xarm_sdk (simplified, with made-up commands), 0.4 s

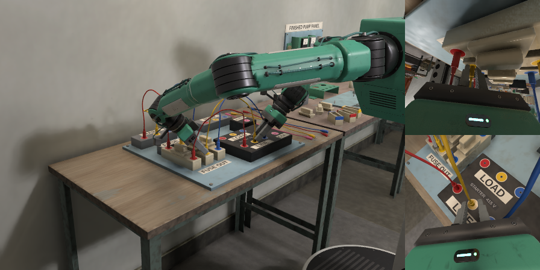R 431 268 62, 31 54 -78, 87 -50 0, 25. L 473 493 53, -31 -61 -73, 89 -46 0, 14. Base. Camera -464 1300 558, 71 -61 -34, -64 -76 2
right.set_servo_cartesian([431.4, 267.8, 61.9, -179.9, -38.5, 60.2])
right.set_gripper_position(195)
left.set_servo_cartesian([473.3, 493.0, 52.6, 179.7, 42.8, 62.5])
left.set_gripper_position(109)
base.move(0.0, 0.0, 0.0)

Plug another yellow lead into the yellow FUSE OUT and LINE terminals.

right.set_servo_cartesian([430.2, 267.3, 64.2, -179.9, -38.4, 60.2])
right.set_gripper_position(208)
left.set_servo_cartesian([474.4, 494.3, 55.3, 179.8, 42.6, 62.5])
left.set_gripper_position(208)
